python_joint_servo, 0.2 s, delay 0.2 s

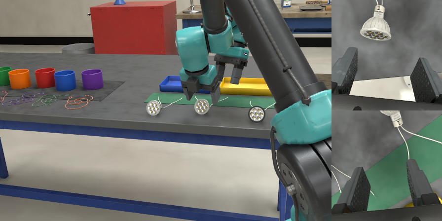R joints -15 48 82 1 57 -94, 678 -73 92, -11 32 -94, 94 34 1, 52. L joints -19 38 112 -15 17 -27, 618 57 76, 25 -33 -91, -84 -54 -3, 74. Camera -305 635 449, 84 -41 -36, -46 -89 -5
right.servo_j([-0.262, 0.834, 1.433, 0.015, 0.987, -1.644])
right.gripper.move(0.052)
left.servo_j([-0.327, 0.667, 1.946, -0.264, 0.301, -0.476])
left.gripper.move(0.074)

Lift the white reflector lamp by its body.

right.servo_j([-0.262, 0.834, 1.433, 0.015, 0.987, -1.643])
left.servo_j([-0.320, 0.733, 1.876, -0.255, 0.305, -0.490])
left.gripper.move(0.071)
